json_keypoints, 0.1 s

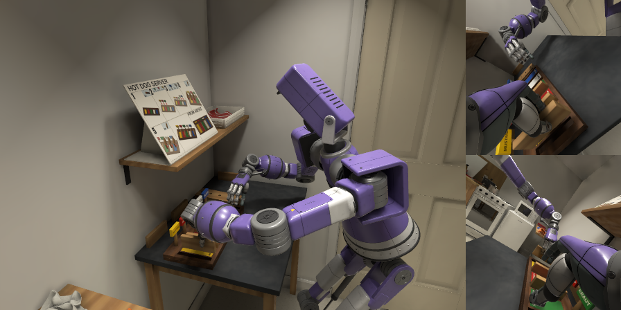R 387 -246 144, 23 41 -88, 46 75 47, 68, tips 15 5 124, 21 88 125, 4 89 125, -13 89 121. L 544 -44 102, 20 -12 -97, 46 89 -2, 11, tips 15 -32 125, 21 -58 125, 4 -57 126, -12 -57 122. Base. Camera 523 907 792, -9 -94 -34, -99 11 -2
{"right": {"points": [359.0, -295.5, 250.2, 366.1, -279.0, 123.6, 406.9, -212.7, 165.4], "thumb": [15.0, 5.1, 124.4], "index": [20.6, 87.9, 125.1], "middle": [3.6, 89.0, 125.0], "ring": [-12.9, 88.7, 121.5]}, "left": {"points": [519.9, -29.5, 218.4, 551.2, -30.6, 101.6, 536.9, -57.8, 102.1], "thumb": [15.1, -31.8, 124.8], "index": [21.3, -57.9, 125.3], "middle": [4.4, -57.2, 125.6], "ring": [-12.3, -57.1, 122.1]}, "base": [0.0, 0.0, 0.000]}

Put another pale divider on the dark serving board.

{"right": {"points": [356.5, -296.6, 249.9, 363.4, -283.9, 122.8, 405.1, -216.6, 162.8], "thumb": [15.1, 5.1, 124.4], "index": [20.5, 88.0, 125.1], "middle": [3.7, 89.5, 125.0], "ring": [-12.9, 88.9, 121.5]}, "left": {"points": [531.5, -33.9, 205.5, 560.9, -39.7, 88.9, 551.6, -57.4, 89.2], "thumb": [13.2, -50.6, 118.4], "index": [20.2, -48.8, 121.4], "middle": [4.7, -48.1, 121.5], "ring": [-11.8, -55.5, 121.5]}, "base": [0.0, -0.1, 0.000]}
